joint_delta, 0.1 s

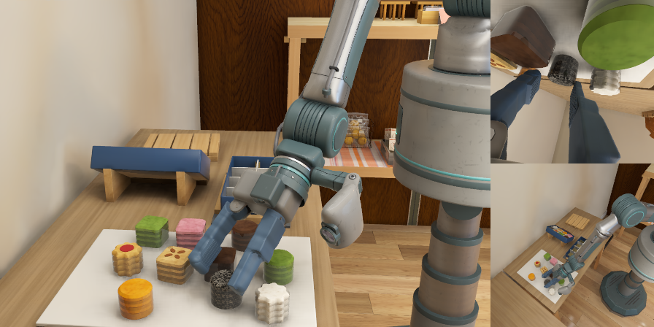R joints -71 65 86 -12 -24 7, 268 759 50, 17 77 -62, -98 22 0, 53. Torso joints 307. Base. Camera 39 1263 416, 37 -86 -35, -92 -39 0

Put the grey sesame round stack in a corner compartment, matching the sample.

R500499501500500500489
